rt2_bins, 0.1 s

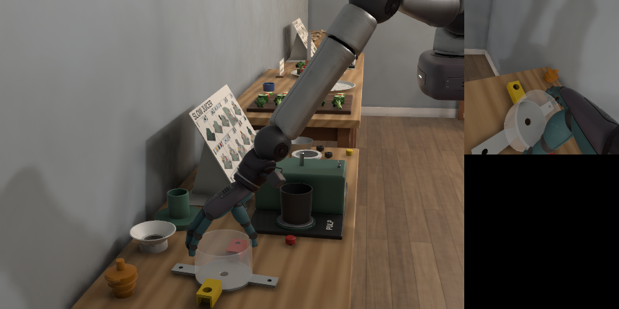R 551 454 72, 0 0 -100, 87 49 0, 96, tips 17 -15 121, 21 115 118, 4 112 123, -13 108 121, -28 104 102. Base. Camera 275 1449 603, 23 -92 -30, -97 -24 -3

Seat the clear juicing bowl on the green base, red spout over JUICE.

0 124 114 140 128 128 128 0 127 127 128 128 128 128 128 128 128 128 128 128 128 128 128 128 128 128
